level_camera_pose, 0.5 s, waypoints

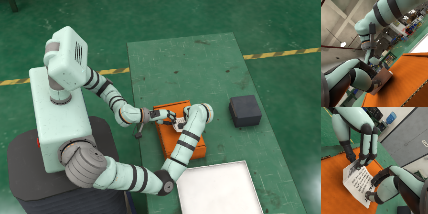R 111 1248 909, 0 100 0, -23 0 97, 23, tips 13 22 103, 17 58 104, 3 58 104. L 44 1224 891, 59 79 14, -78 61 -15, 0, tips 13 -33 103, 18 -45 105, 4 -45 104. Base. Camera 2140, 0 78 62, 100 0 0
R528812477500600500477500597023t500500500i500500500m500500500 L511806473559579514422561485000t500500500i500500500m500500500 B500500500

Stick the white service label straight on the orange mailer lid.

R528813477500600500477500597028t499497501i500502500m500502501 L511806473559579514422561485048t499531499i500480500m500479501
